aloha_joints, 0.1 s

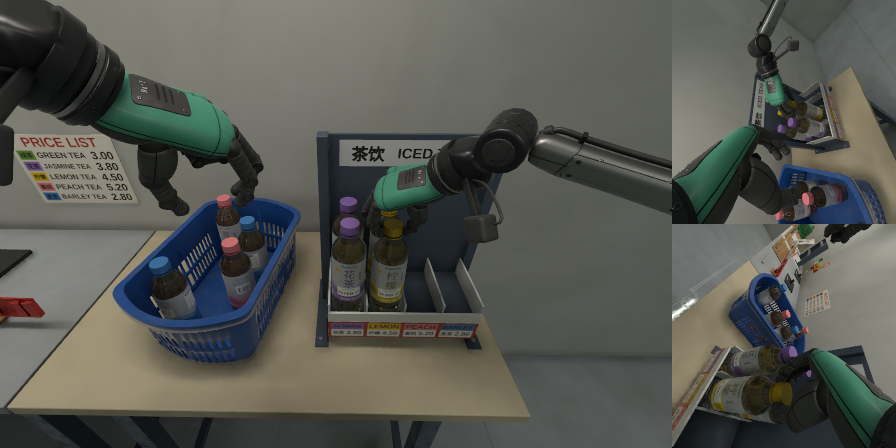R joints 95 52 -80 106 85 -55 -28, 552 -98 297, 40 -9 -91, 24 97 1, 25, tips 15 27 124, 24 67 125, 6 68 125, -10 43 56, -22 42 51. L joints 133 66 -95 128 98 -65 -5, 430 137 426, 36 17 -92, -45 89 -1, 45, tips 15 -17 124, 23 -77 125, 6 -77 125, -10 -40 66, -22 -39 59. Torso joints 243. Base. Head 0 28. Camera 148 0 592, 82 0 -58, 0 -100 0
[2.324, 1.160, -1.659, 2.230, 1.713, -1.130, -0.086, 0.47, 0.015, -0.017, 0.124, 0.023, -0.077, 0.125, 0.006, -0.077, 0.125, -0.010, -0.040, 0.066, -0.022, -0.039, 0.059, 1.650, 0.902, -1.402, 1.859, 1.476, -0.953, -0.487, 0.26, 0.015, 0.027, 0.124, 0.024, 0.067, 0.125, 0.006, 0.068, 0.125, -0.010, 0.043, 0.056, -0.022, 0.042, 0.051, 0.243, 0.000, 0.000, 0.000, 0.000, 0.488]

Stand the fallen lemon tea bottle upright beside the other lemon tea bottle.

[2.323, 1.160, -1.659, 2.229, 1.712, -1.130, -0.087, 0.47, 0.015, -0.016, 0.124, 0.023, -0.077, 0.125, 0.006, -0.077, 0.125, -0.010, -0.040, 0.066, -0.021, -0.039, 0.059, 1.649, 0.900, -1.403, 1.857, 1.476, -0.954, -0.488, 0.25, 0.014, 0.027, 0.124, 0.024, 0.068, 0.125, 0.007, 0.069, 0.125, -0.011, 0.043, 0.056, -0.021, 0.041, 0.051, 0.243, 0.000, 0.000, 0.000, 0.000, 0.488]
